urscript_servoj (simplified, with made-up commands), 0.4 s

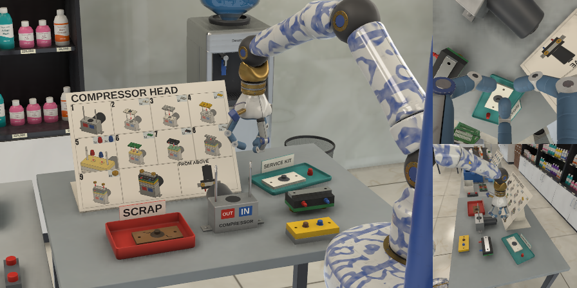R joints 3 41 9 78 -7 62 12, 608 24 140, 0 0 -100, 100 -9 0, 26, tips 0 -21 133, 19 11 133, -18 10 132. Torso joints 539. Base. Camera -753 1001 797, 79 -50 -36, -54 -84 1
servoj([0.0518, 0.7093, 0.1557, 1.3591, -0.1193, 1.0800, 0.2122])
rq_move(209)
set_thumb([0.000, -0.021, 0.133])
set_index([0.019, 0.011, 0.133])
set_middle([-0.018, 0.010, 0.132])
set_torso([0.539])
set_base([0.000, 0.000, 0.0000])

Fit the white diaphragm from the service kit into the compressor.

servoj([0.2063, 0.8984, 0.1403, 1.2319, -0.1421, 1.0162, -0.0126])
set_base([0.000, 0.000, -0.0002])
